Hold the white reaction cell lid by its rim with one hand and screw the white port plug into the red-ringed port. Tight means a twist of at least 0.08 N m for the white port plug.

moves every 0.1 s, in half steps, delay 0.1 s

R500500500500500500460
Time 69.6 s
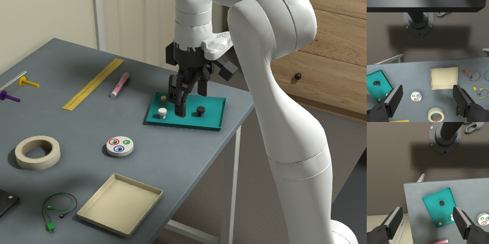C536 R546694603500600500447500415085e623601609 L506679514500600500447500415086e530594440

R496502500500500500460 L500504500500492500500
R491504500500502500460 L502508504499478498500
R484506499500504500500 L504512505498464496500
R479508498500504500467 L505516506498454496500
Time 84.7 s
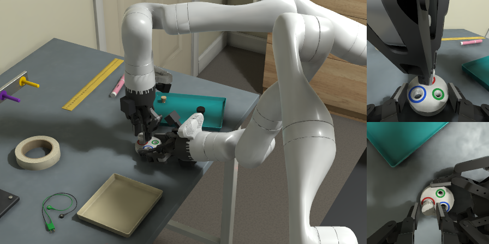C536 R475739567500600500574500433031e553649568 L479746565421536549553500585069e559640516

R501500502500446500500
R501500497500446500500
R500500500500446500500
R498498501500446500500
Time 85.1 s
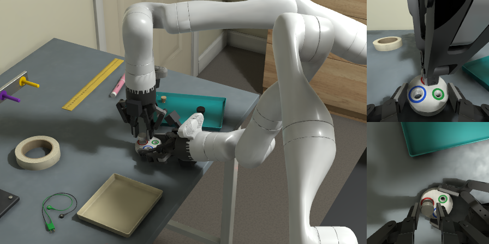C536 R475738568500600500597500474031e553649571 L479746565421536549553500585069e559640516

R498500501500448500500
R500502500500448500500
R500500500500446500500
R500500500500446500500
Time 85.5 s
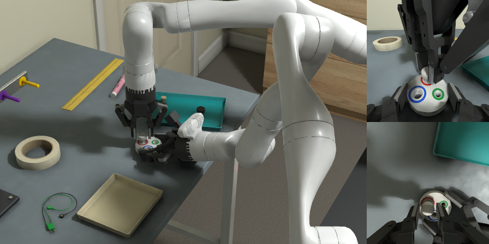C536 R475738568500600500599500516031e553649572 L479746565421537549553500585070e559640515

R499500498500446500500
R500502500500446500500
R500500500500446500500
R500500500500448500500
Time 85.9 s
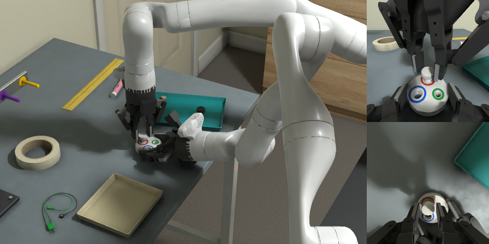C536 R475738568500600500587500550031e553649573 L479746565421537549553500585069e559640516

R500500500500448500500
R501500502500446500500
R500500500500446500500
R500500500500448500500
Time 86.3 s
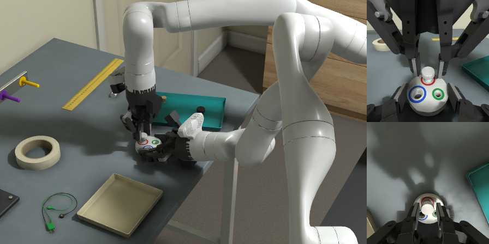C536 R475738568500600500559500581031e553649574 L479746565421537549553500585069e559640516

R500502500498450501500
R501502502498450501500
R500498500500448500500
R498498496500448500500
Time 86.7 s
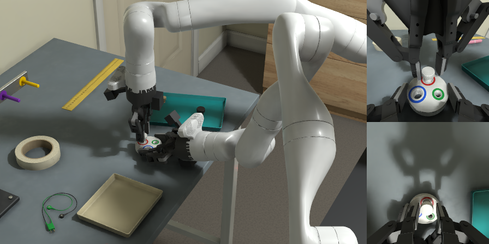C536 R475739568500600500523500597031e553649576 L479746565421537549553500585069e559640516

R499502498500450500500
R501502502500450500500
R501500502500448500500e500502513
R500498500500448500500e500504513
